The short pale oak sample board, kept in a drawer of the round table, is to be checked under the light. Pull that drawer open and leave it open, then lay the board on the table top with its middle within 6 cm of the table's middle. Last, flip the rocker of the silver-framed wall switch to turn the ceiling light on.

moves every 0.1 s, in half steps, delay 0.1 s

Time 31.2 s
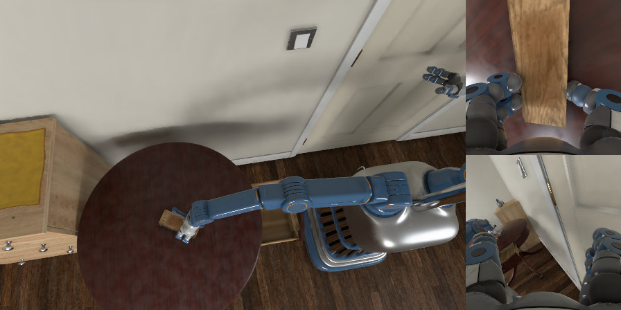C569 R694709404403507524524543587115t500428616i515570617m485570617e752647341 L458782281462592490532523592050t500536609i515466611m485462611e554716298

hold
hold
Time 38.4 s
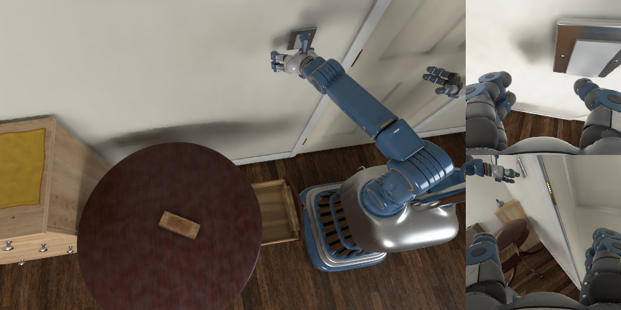C569 R694709404403507524525543587115t500428616i515570617m485570617e752647341 L551677407471553579594500535076t500550616i516452618m485451617e608643298

L499500514
L499500514
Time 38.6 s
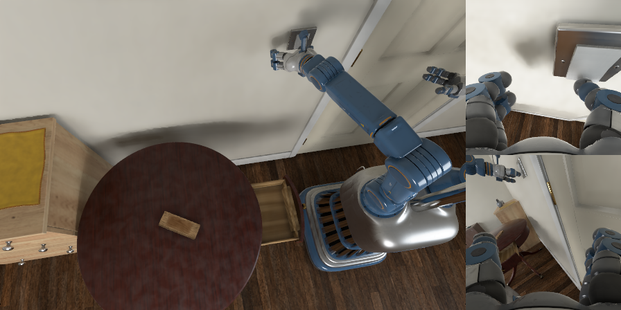C569 R694709404403507524525543587115t500428616i515570617m485570617e752647341 L551677408471553579594500535076t500550616i516452618m485451617e608643300

L498500513
L498500513
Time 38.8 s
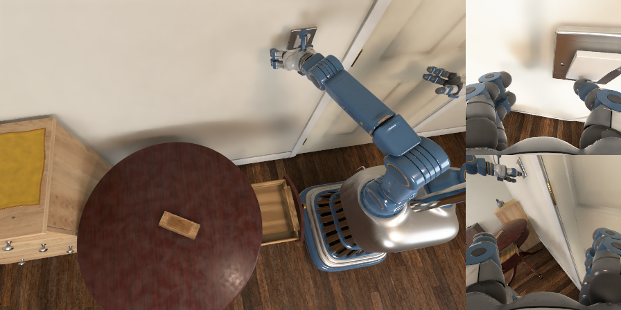C569 R694709404403507524524543587115t500428616i515570617m485570617e752647341 L551677409471553579594500534075t500549616i516452618m485451617e607644301

hold
hold
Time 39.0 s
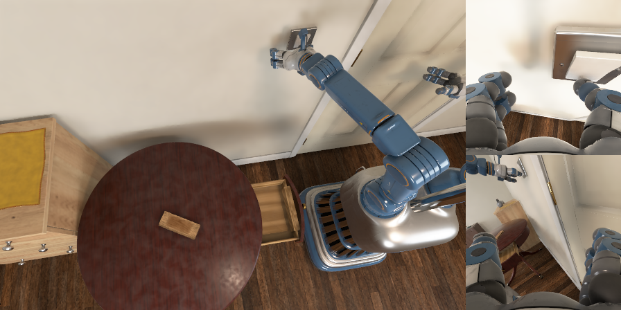C569 R694709404403507524524543587115t500428616i515570617m485570617e752647341 L551677409472554580594500534075t500549616i516452618m485451617e607644301

L503496483t500502500
L509492452t500502501
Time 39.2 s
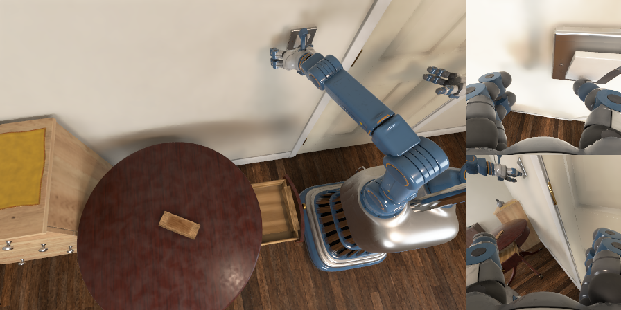C569 R694709404403507524524543587115t500428616i515570617m485570617e752647341 L551677410472554580594500533075t500549615i516452618m485451617e607644301

L514488422t500501500
L516484410
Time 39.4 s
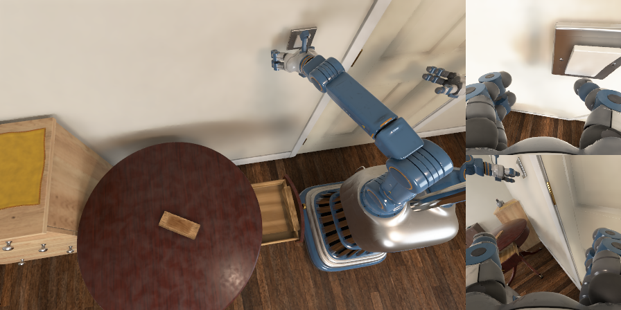C569 R694709405403507524524543587115t500428616i515570617m485570617e752647341 L552677405471553580594500534076t500550616i516452618m485451617e609643296

L515488418
R500500500 L512492435
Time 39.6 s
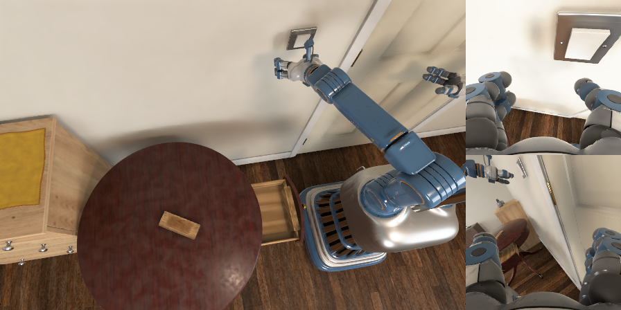C569 R694709404403507524524543587115t500428616i515570617m485570617e752647341 L554675395471553580594500535076t500550616i516452618m485451617e613643288

L507496462
L501498486
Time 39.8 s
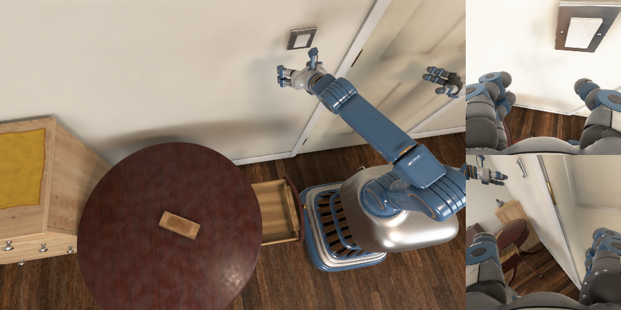C569 R694709404403507524524543587115t500428616i515570617m485570617e752647341 L555674388471553580594500535076t500550616i516452618m485451617e617643282

hold
hold
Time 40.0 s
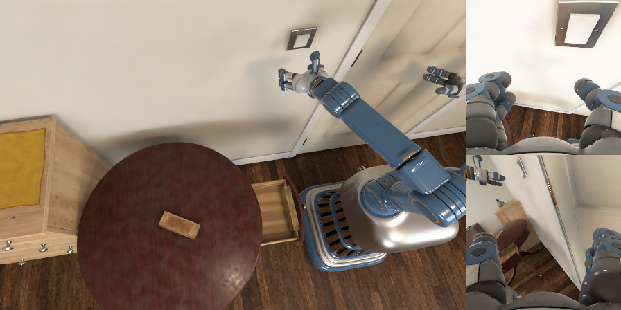C569 R694709404403507524524543587115t500428616i515570617m485570617e752647341 L555674386471553580594500535076t500550616i516452618m485451617e618644281

hold
hold
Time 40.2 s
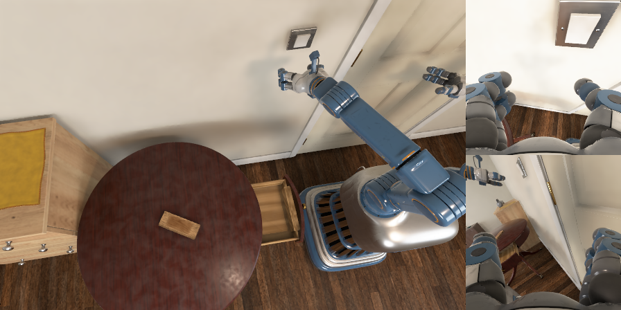C569 R694709404403507524524543587115t500428616i515570617m485570617e752647341 L555674386471553579594500535076t500550616i516452618m485451617e618644281

hold
hold
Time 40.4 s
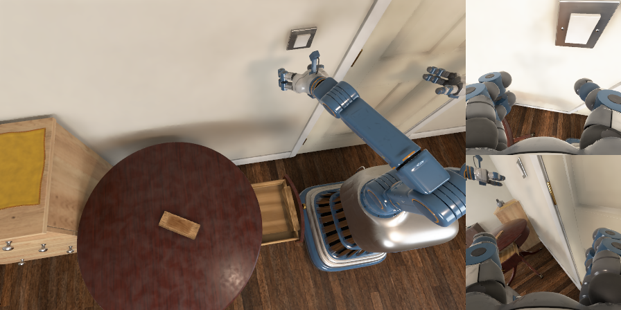C569 R694709404403507524524543587115t500428616i515570617m485570617e752647341 L555674386471553579594500535076t500550616i516452618m485451617e618644281

hold
hold
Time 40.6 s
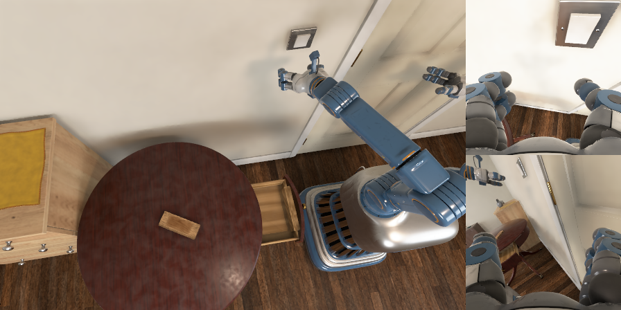C569 R694709404403507524524543587115t500428616i515570617m485570617e752647341 L555674386471553579594500535076t500550616i516452618m485451617e618644281

hold
hold
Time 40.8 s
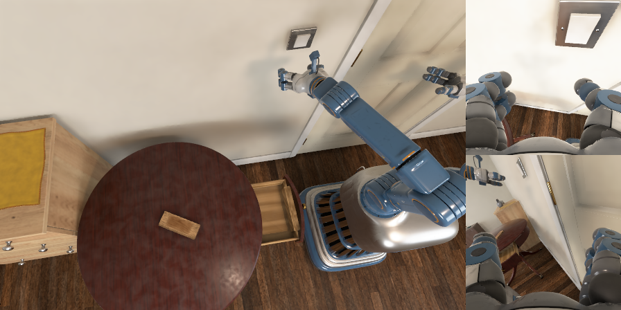C569 R694709404403507524524543587115t500428616i515570617m485570617e752647341 L555674386471553579594500535076t500550616i516452618m485451617e618644281

hold
hold
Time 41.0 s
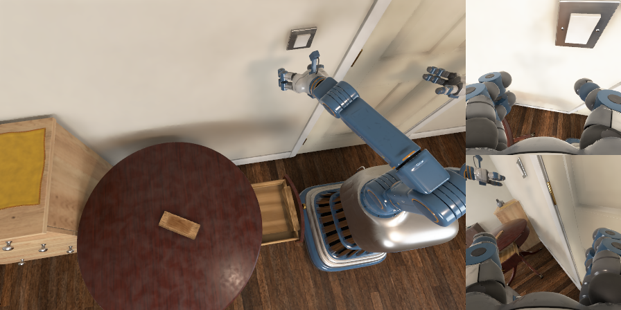C569 R694709404403507524524543587115t500428616i515570617m485570617e752647341 L555674386471553579594500535076t500550616i516452618m485451617e618644281

done
